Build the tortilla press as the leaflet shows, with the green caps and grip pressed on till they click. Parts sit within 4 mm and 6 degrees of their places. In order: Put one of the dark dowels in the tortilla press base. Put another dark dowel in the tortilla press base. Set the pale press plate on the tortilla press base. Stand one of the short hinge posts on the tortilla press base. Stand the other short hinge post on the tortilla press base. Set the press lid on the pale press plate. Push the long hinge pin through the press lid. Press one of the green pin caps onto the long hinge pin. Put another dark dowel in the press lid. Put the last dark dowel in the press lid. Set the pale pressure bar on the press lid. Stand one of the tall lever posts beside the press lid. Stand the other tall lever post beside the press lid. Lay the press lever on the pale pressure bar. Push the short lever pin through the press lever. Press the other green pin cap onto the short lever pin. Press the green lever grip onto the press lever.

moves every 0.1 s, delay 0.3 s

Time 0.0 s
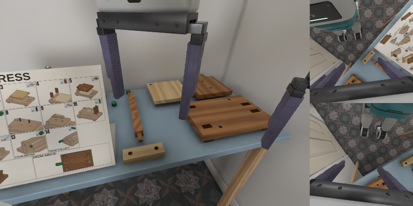C534 R571557288500600500412500547128e612503226 L498538305500600500412500547128e424485303

hold
R500498500 L500498500
R500493500e500493500 L500493500e500493500
R500486500e500485500 L500486500e500485500
R500479500e500480500 L500479500e500480500
R500475500e499478500 L500475500e501478499
R500475500e499478500 L500475500e501478499
R500479500e500479500 L500479499e500480500
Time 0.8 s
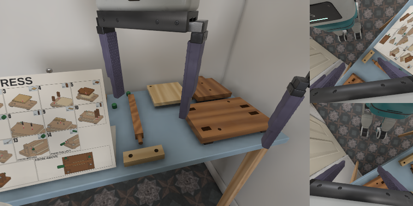C534 R571556288500600500412500547128e612504226 L498537305500600500412500547128e424486302

R500481500e500480500 L500481500e500480501
R500479500e500480500 L500479500e500479500
R500479500e500480500 L500479500e500479500
R500480500e500480500 L500480500e500480500
R500482500e500480500 L500482500e500481500
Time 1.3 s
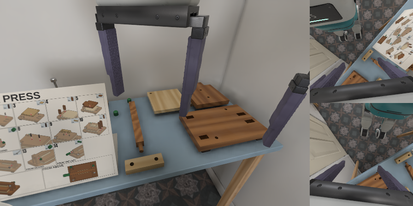C534 R572555288500600500412500547128e611503226 L498536305500600500412500547128e425486302

R500481500e500481500 L500481500e500481500
R500481500e500481500 L500481500e500481500
R500483500e501482500 L500483500e500481501
R500489500e502484500 L500489500e499483501
R500495500 L500495500
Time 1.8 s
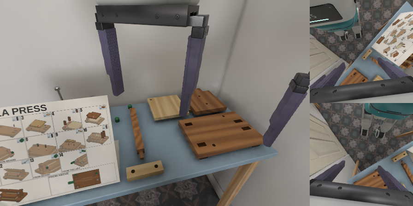C534 R572555288500600500412500547128e611503226 L498536305500600500412500547128e425486302

hold
hold
hold
hold
hold
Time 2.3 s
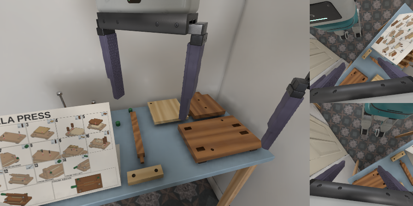C534 R572557288500600500412500547128e612503226 L498538305500600500412500547128e424485302

B508500500
B522500500
B537500500
B548500500
B556500499
B558500499
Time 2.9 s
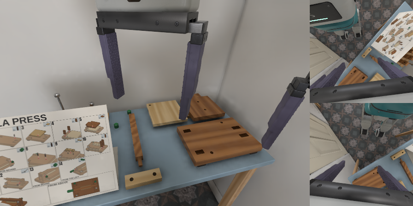C534 R572556288500600500412500547128e611503225 L498537305500600500412500547128e424485301

B555500500
B548500500
B537500500
B523500500
L499499498
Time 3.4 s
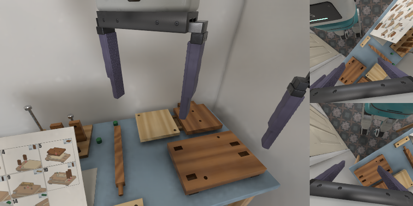C534 R571557288500600500412500547128e610502223 L498538305500600500412500547128e423485300

hold
hold
hold
hold
hold
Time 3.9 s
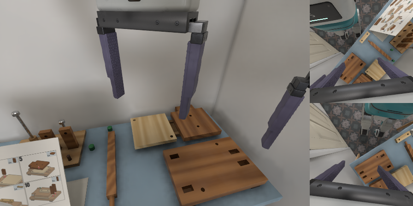C534 R572556288500600500412500547128e612503227 L498538305500600500412500547128e425485303

hold
L490511504500492502500
L479524510499482504500
L469532515499475505500
L462537517500470505460e473514499
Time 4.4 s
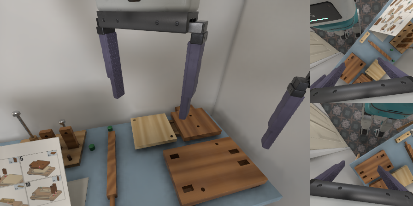C534 R572556288500600500412500547128e612503226 L498538305500600500411500546128e424485303

L457539518501468505460e469519500
L456538518502468506460e469528505
L456537519503468506500e471533506
L456537519503467506460e471536504
L456536518504467506460
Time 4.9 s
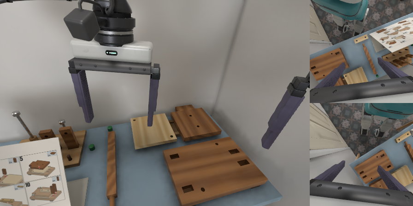C534 R572556288500600500412500547128e612503226 L478557314491600497401491495126e412493304

L456536517504468506460e472537497
L457535516505468506475e474538495
L457535516506468505500e475539491
L458535516506468505500e477539489
L458536515506467505500e480538487
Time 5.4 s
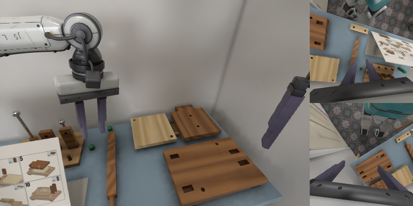C534 R572556288500600500412500547128e612503226 L454577324483598495424484438029e395512305

L460537515507467506500e482533486
L460538514508468506500
L462540513508469505500
L465541511508470504500
L473535509507476503500
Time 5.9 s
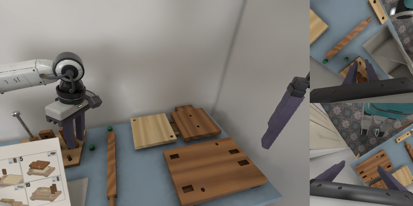C534 R572557288500600500412500547128e612503226 L432598332477597494476488404030e383533298

L481527506505484502500
L490516503503491501500
L496508501502496500500
L499502501
L500500500500500500500
